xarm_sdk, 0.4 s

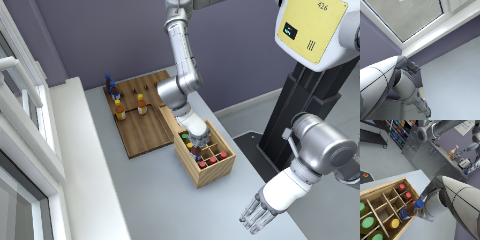R 577 88 215, 0 1 -100, -40 92 1, 9, tips 16 33 134, 16 68 135, 7 49 67, -11 47 60. L 566 412 332, 0 0 -100, -98 -17 0, 104, tips 9 10 133, 25 -112 135, 7 -113 135, -11 -113 131. Base. Camera 867 538 964, -28 -58 -76, -90 43 0
right.set_servo_cartesian([576.8, 88.3, 214.8, 179.5, 0.4, -156.4])
right.set_gripper_position(71)
right.move_thumb(15.8, 33.4, 133.8)
right.move_index(16.5, 67.7, 135.1)
right.move_middle(7.1, 48.7, 67.3)
right.move_ring(-10.8, 46.8, 60.3)
left.set_servo_cartesian([566.4, 411.7, 331.8, 179.9, -0.2, -80.0])
left.set_gripper_position(850)
left.move_thumb(8.8, 9.9, 133.1)
left.move_index(24.9, -112.5, 134.8)
left.move_middle(6.5, -112.6, 135.3)
left.move_ring(-11.4, -113.3, 131.3)
base.move(0.0, 0.0, 0.0)

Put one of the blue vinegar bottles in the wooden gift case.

right.set_servo_cartesian([575.7, 88.6, 151.6, 179.5, 1.0, -156.4])
right.set_gripper_position(0)
right.move_thumb(15.8, 49.4, 128.8)
right.move_index(18.8, 51.8, 129.9)
right.move_middle(7.0, 48.7, 67.2)
right.move_ring(-10.8, 46.9, 60.3)
left.set_servo_cartesian([566.1, 411.6, 331.9, 180.0, -0.1, -80.0])
